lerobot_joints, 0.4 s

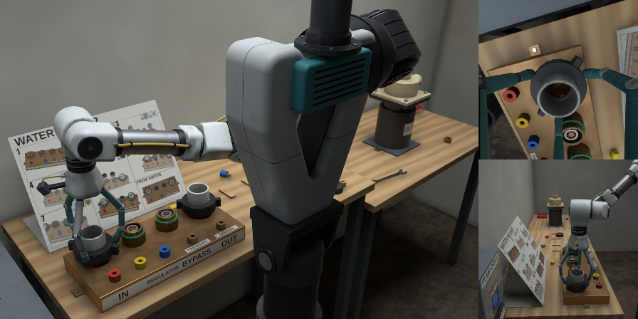R joints 47 -2 -73 91 45 -104 125, 455 174 84, 0 1 -100, 71 -70 0, 84, tips 0 -48 199, 42 24 199, -42 25 199. Torso joints 498. Base. Camera -442 513 787, 67 -58 -47, -65 -76 1
{"j1.pos": 46.6, "j2.pos": -2.0, "j3.pos": -73.3, "j4.pos": 91.1, "j5.pos": 45.0, "j6.pos": -103.8, "j7.pos": 125.0, "grip.pos": 48, "thumb_x.pos": 0.0, "thumb_y.pos": -47.8, "thumb_z.pos": 198.8, "index_x.pos": 41.9, "index_y.pos": 24.5, "index_z.pos": 199.3, "middle_x.pos": -41.7, "middle_y.pos": 25.3, "middle_z.pos": 199.2, "t1.pos": 498.1, "forward.pos": 0.0, "left.pos": 0.0, "turn_left.pos": 0.0}

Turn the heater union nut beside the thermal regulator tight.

{"j1.pos": 44.0, "j2.pos": -3.2, "j3.pos": -70.4, "j4.pos": 90.7, "j5.pos": 41.5, "j6.pos": -105.9, "j7.pos": 142.6, "grip.pos": 39, "thumb_x.pos": 0.0, "thumb_y.pos": -34.6, "thumb_z.pos": 197.3, "index_x.pos": 23.5, "index_y.pos": 13.2, "index_z.pos": 196.5, "middle_x.pos": -24.2, "middle_y.pos": 13.9, "middle_z.pos": 196.5, "t1.pos": 497.8, "forward.pos": 0.0, "left.pos": 0.1, "turn_left.pos": 0.0}
